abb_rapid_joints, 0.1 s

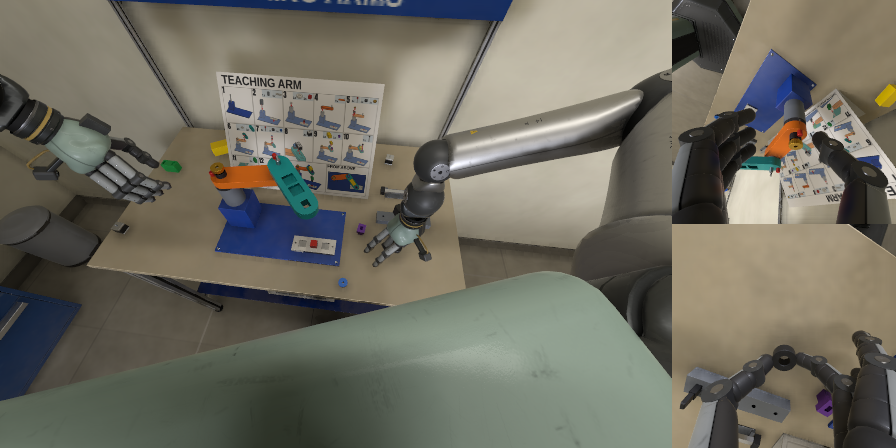R joints 95 54 -121 131 -67 -15 63, 361 -250 868, 0 -1 -100, -18 98 -1, 23, tips 0 -21 145, 23 82 143, 0 20 146, -23 86 142. L joints 130 61 -125 105 -65 32 -29, 529 283 1109, 9 -40 -91, 98 22 0, 65, tips 0 42 145, 23 -40 147, 0 -40 147, -23 -40 147. Torso joints 771. Base. Camera 120 -14 1481, 49 -11 -86, -22 -98 0
T_ROB_R: MoveAbsJ [95.3,53.9,-121.1,130.5,-67.3,-14.9,62.5], vmax, fine, tool0;
T_ROB_R: g_MoveTo 22.6;
T_ROB_R: Set_thumb [0.0,-20.6,144.8];
T_ROB_R: Set_index [23.0,81.7,143.3];
T_ROB_R: Set_middle [0.0,19.7,146.5];
T_ROB_R: Set_ring [-23.0,85.5,141.6];
T_ROB_L: MoveAbsJ [130.4,61.0,-124.6,105.3,-64.6,31.6,-29.0], vmax, fine, tool0;
T_ROB_L: g_MoveTo 64.9;
T_ROB_L: Set_thumb [0.0,42.2,144.6];
T_ROB_L: Set_index [23.0,-40.5,146.9];
T_ROB_L: Set_middle [0.0,-40.4,146.9];
T_ROB_L: Set_ring [-23.0,-40.4,146.7];
Set_torso [771.1];
Set_base [0.0,0.0,0.0];

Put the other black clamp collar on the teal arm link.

T_ROB_R: MoveAbsJ [95.5,53.8,-121.0,130.6,-67.4,-14.7,62.8], vmax, fine, tool0;
T_ROB_R: g_MoveTo 7.6;
T_ROB_R: Set_thumb [0.0,-14.3,142.8];
T_ROB_R: Set_index [23.0,78.0,144.7];
T_ROB_R: Set_middle [0.0,9.3,143.2];
T_ROB_R: Set_ring [-23.0,81.4,144.2];
T_ROB_L: g_MoveTo 65.4;
T_ROB_L: Set_thumb [0.0,42.5,144.6];
T_ROB_L: Set_index [23.0,-40.6,147.0];
T_ROB_L: Set_middle [0.0,-41.4,146.9];
T_ROB_L: Set_ring [-23.0,-41.4,146.7];
Set_base [0.1,0.1,0.0];
